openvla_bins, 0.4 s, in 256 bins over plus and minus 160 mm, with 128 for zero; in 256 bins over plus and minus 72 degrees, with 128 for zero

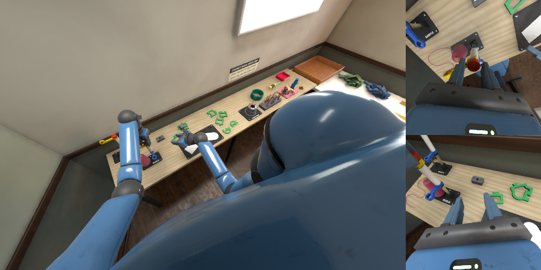R -176 27 871, -74 2 68, 44 -74 50, 47. L -336 48 790, -1 56 83, 100 8 -4, 38. Base. Camera 895, 0 -56 -83

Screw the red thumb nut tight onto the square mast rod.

128 128 128 128 128 128 128 128 128 127 128 126 124 0 128 128 128
